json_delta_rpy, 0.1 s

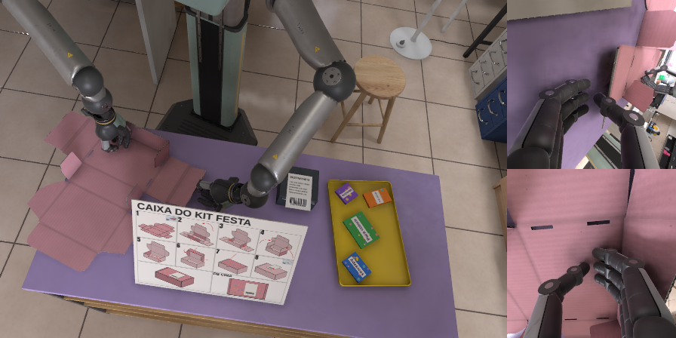R 503 -46 841, 1 0 -100, -100 2 -1, 4, tips 0 -12 145, 23 10 147, 0 10 147, -23 10 147. L 529 279 843, -2 -69 -72, -1 -72 69, 5, tips 0 12 145, 23 -10 147, 0 -10 147, -23 -10 147. Base. Camera 907 505 1899, -44 -10 -89, -41 91 10

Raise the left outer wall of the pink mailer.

{"right": {"grip": 0.12}, "left": {"position": {"x": -0.1, "y": -13.4, "z": 16.6}, "rotation": {"roll": -0.9, "pitch": 0.2, "yaw": 0.0}, "grip": 0.03}}
